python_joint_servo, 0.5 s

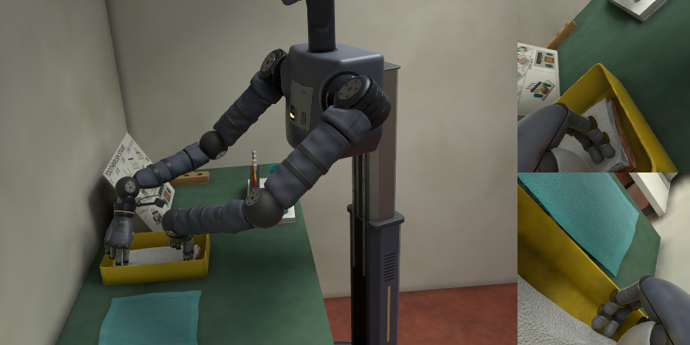R joints 38 24 -36 56 63 -56 -69, 627 -216 47, 17 -15 -97, 36 93 -8, 21, tips 15 29 124, 23 65 125, 6 65 125, -10 40 66, -21 39 59. L joints 51 2 -85 58 95 -49 -73, 449 -138 46, 4 -10 -99, 35 93 -8, 12, tips 14 -36 124, 23 -62 123, 6 -65 122, -10 -43 56, -22 -42 51. Torso joints 841. Base. Camera 745 1304 906, -33 -86 -38, -92 38 -7
right.servo_j([0.659, 0.411, -0.629, 0.983, 1.101, -0.980, -1.205])
right.gripper.move(0.021)
right.move_thumb(0.015, 0.029, 0.124)
right.move_index(0.023, 0.065, 0.125)
right.move_middle(0.006, 0.065, 0.125)
right.move_ring(-0.010, 0.040, 0.066)
right.move_little(-0.021, 0.039, 0.059)
left.servo_j([0.897, 0.038, -1.488, 1.007, 1.652, -0.849, -1.277])
left.gripper.move(0.012)
left.move_thumb(0.014, -0.036, 0.124)
left.move_index(0.023, -0.062, 0.123)
left.move_middle(0.006, -0.065, 0.122)
left.move_ring(-0.010, -0.043, 0.056)
left.move_little(-0.022, -0.042, 0.051)
torso.move(0.841)
base.move(0.000, 0.000, 0.000)

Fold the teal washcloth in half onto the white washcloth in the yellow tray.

right.servo_j([0.658, 0.433, -0.611, 1.067, 1.120, -1.014, -1.171])
right.move_thumb(0.015, 0.028, 0.125)
right.move_index(0.024, 0.065, 0.125)
left.servo_j([0.974, 0.085, -1.537, 1.127, 1.623, -0.861, -1.136])
left.move_thumb(0.014, -0.037, 0.124)
left.move_index(0.022, -0.062, 0.123)
left.move_middle(0.006, -0.065, 0.123)
left.move_ring(-0.010, -0.044, 0.055)
left.move_little(-0.021, -0.042, 0.051)
